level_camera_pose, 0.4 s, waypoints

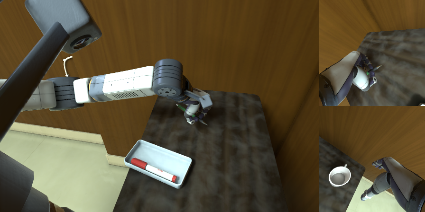R 19 195 0, 0 100 0, 98 0 -22, 96, tips 15 -12 123, 21 106 124, 4 106 125, -13 107 122, -28 104 102. L 97 441 455, 1 100 -1, -76 0 -65, 0, tips 17 -35 106, 19 -55 108, 6 -45 65, -10 -42 57, -22 -41 52. Camera 1313, -4 64 77, 100 6 0
R505549250500600500598500478096t500500500i500500500m500500500r500500500l500500500 L524610364501600499424500435000t500500500i500500500m500500500r500500500l500500500

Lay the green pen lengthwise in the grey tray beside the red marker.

L513607348504600496437500422000t501497499i500503498
